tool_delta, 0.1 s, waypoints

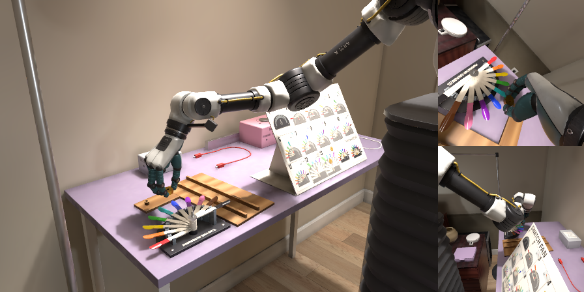R -138 423 841, 3 100 8, -65 8 -75, 19, tips 15 29 124, 24 63 125, 6 64 125, -10 42 56, -22 41 51. Base. Camera 508, 0 34 94, 100 1 0

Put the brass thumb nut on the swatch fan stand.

R542519496498494434486t501511497i499493498m500496499r500500500l500500500 B500500500
